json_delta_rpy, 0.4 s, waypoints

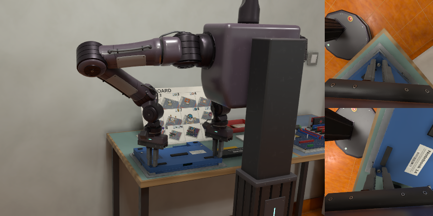R 233 -24 46, 0 0 -100, 90 43 0, 14. L 229 275 45, 0 0 -100, 74 67 0, 14. Base. Camera -911 690 570, 90 -36 -24, -36 -93 2

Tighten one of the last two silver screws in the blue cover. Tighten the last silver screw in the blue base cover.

{"right": {"position": {"x": -0.1, "y": 0.1, "z": 0.1}, "rotation": {"roll": 0.0, "pitch": 0.0, "yaw": 0.8}, "grip": 0.00}, "left": {"position": {"x": 0.7, "y": -0.2, "z": 0.3}, "rotation": {"roll": 0.0, "pitch": 0.0, "yaw": 1.0}, "grip": 0.00}, "base": {"forward": 0.0, "left": -0.1, "turn_left": 0.0}}
